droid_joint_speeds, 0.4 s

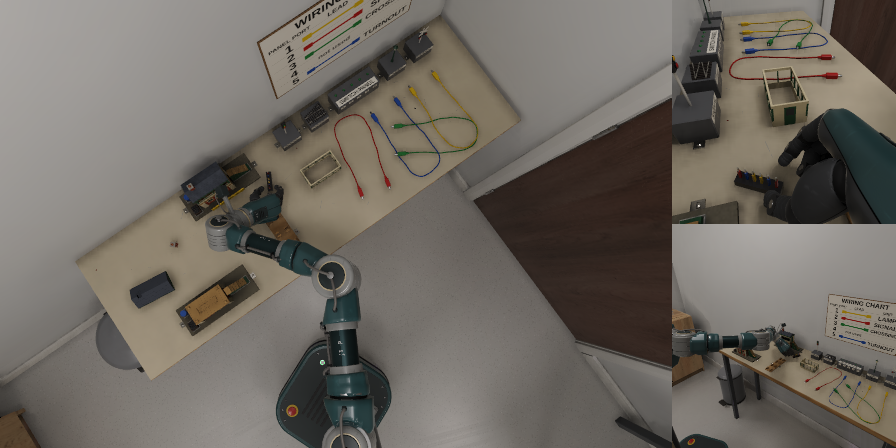R joints 77 56 -94 70 44 -101 173, 560 -543 38, 36 -48 -80, -79 -61 2, 16, tips 15 25 124, 15 68 125, 7 43 74, -10 40 66, -22 39 60. Torso joints 628. Base. Camera 276 -451 1277, 6 -9 -99, -84 -54 0

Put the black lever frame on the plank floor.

[-0.08, -0.09, 0.01, -0.24, -0.02, 0.16, -0.04, 0.89, 0.003, 0.013, -0.001, 0.002, -0.009, -0.001, 0.000, 0.000, -0.003, 0.000, 0.000, -0.002, 0.002, 0.000, -0.003, 0.000, 0.000, 0.000, 0.000]
